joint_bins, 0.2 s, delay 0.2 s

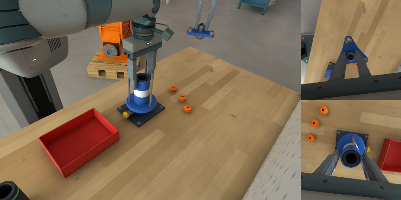R joints 113 13 -101 97 -69 82 -80, 556 22 144, 0 0 -100, -34 -94 0, 74. L joints 122 34 -106 72 -66 101 -43, 680 284 283, 0 0 -100, 98 18 0, 27. Torso joints 614. Camera 797 -474 541, -28 69 -66, 91 42 5

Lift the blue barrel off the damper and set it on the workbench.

128 128 128 128 128 128 128 148 128 128 128 128 128 128 128 1 128
